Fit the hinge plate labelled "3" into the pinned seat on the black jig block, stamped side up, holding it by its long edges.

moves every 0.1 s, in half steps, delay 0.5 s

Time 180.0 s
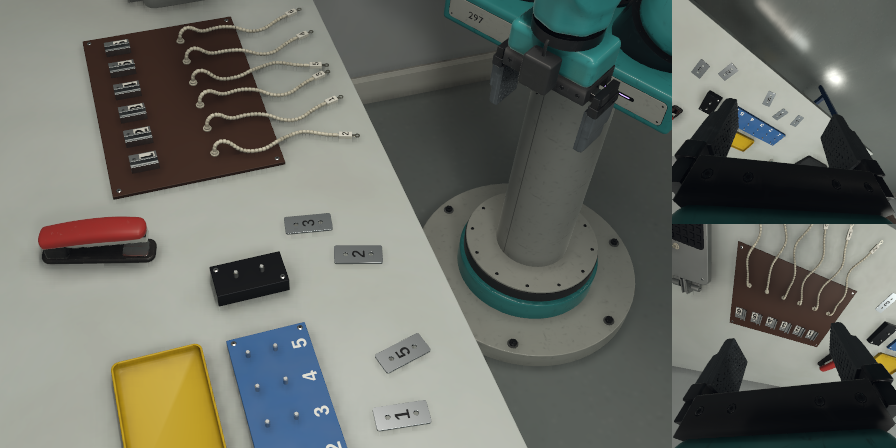C550 R458661529499600500573500432094 L557659424499600500574500432094

hold
L488508505499504501500
L471522513497508503500
L451538521497514503500
L435552527496518504500
L426560532494520505500
L424564532494522508493
L426566532494522508500
L428566531495522507489
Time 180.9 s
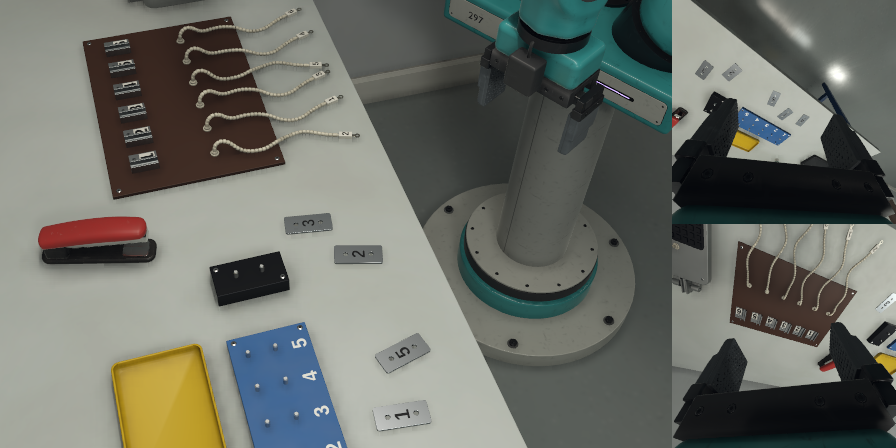C550 R458661529499600500573500432094 L552662426498600499571500429094

L429570530497522508500
L429570530495522510493
L432570530497522508500
L434574528497522508493
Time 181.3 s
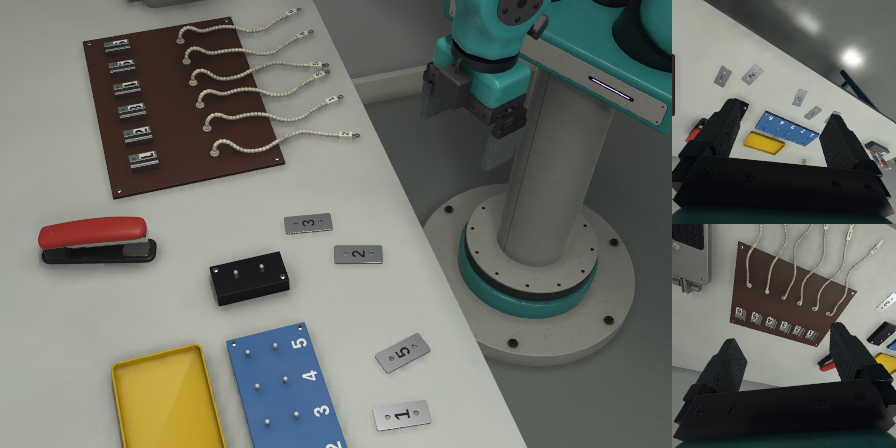C550 R458661529499600500573500432094 L536675433493600495559500419087

L438576527497522508500
L438576527497522508493
L442582526497520508500
L448584523498520510500
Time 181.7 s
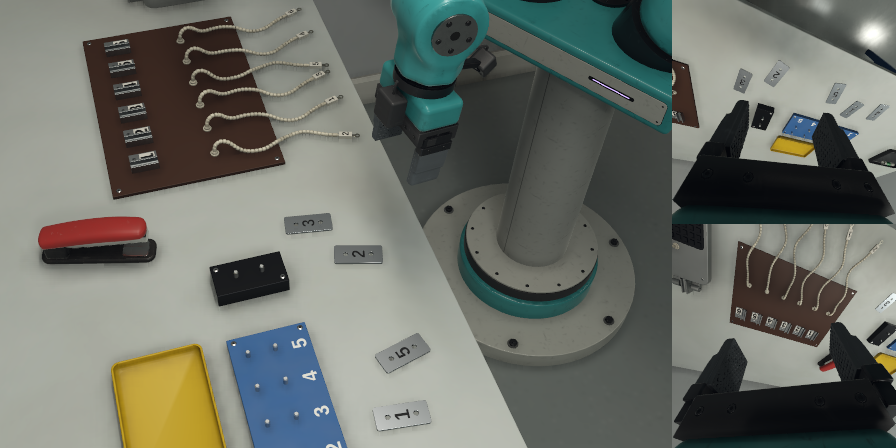C550 R458661529499600500573500432094 L521691439487599494544500410072

L455580519498520510500
L467568514498516507500
L480550508498512504500
L490530504498508504500
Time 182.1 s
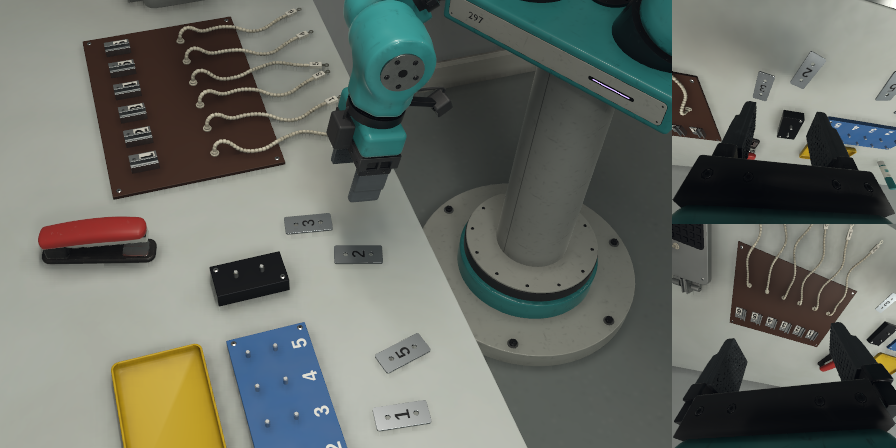C550 R458661529499600500573500432094 L507708445480598494529500404058

L496514501
hold
hold
L500500500
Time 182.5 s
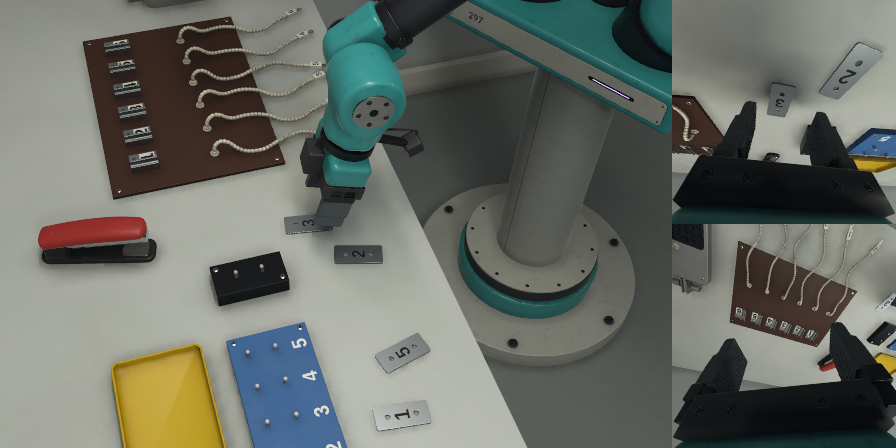C550 R458661529499600500573500432094 L498724449474597496516500401058

L497508500
L496514501500500500488
L496518501
L496518501
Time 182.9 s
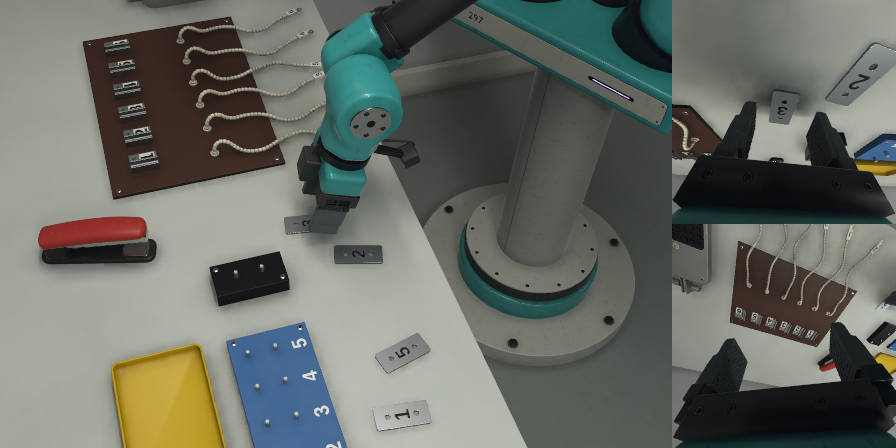C550 R458661529499600500573500432094 L497727450473596496513500401058

L497516500
L500510500
L500506500
L500506500
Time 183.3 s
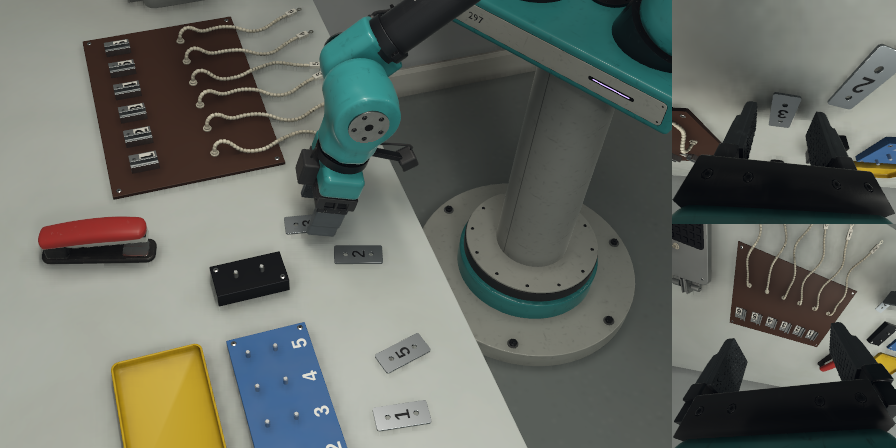C550 R458661529499600500573500432094 L497729450473596496513500401052

L500504500500500500460
L500502500500500500460
L500502500500500500460
L501502499500500500466
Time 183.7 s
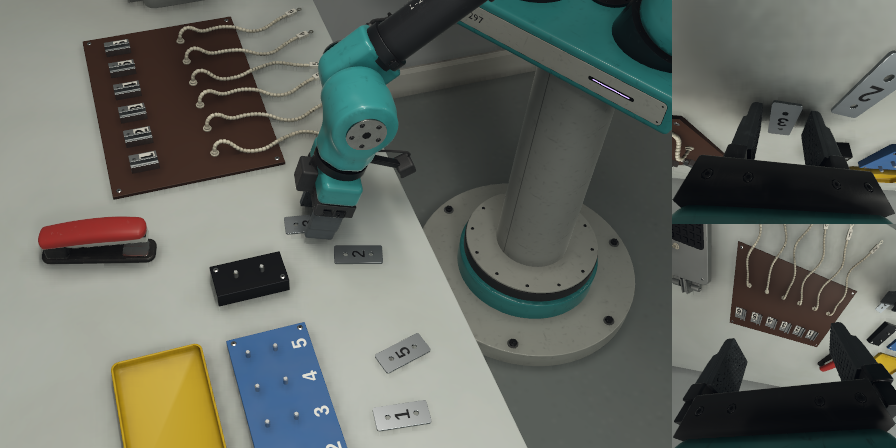C550 R458661529499600500573500432094 L496732450473596496513500401046

hold
L500502500
hold
hold
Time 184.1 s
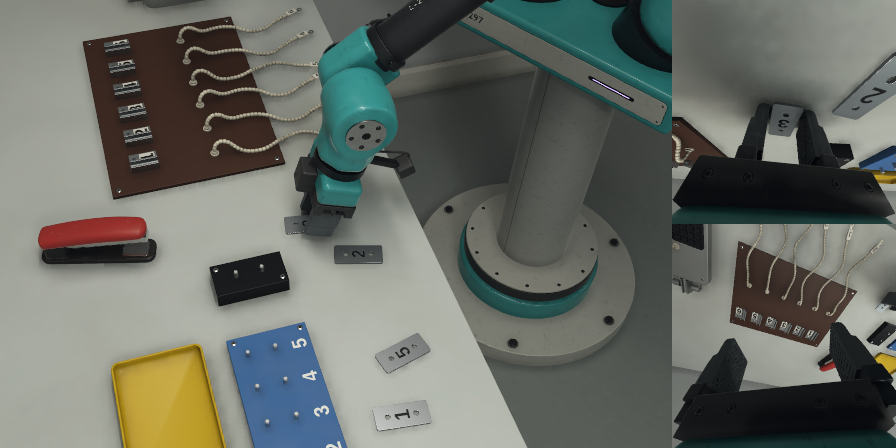C550 R458661529499600500573500432094 L496732450473596496513500401030

L499490499500498500500
L497476497
L489456488500496500500
L481444477500494500500
L469446458500492500500
L456456440500490500500
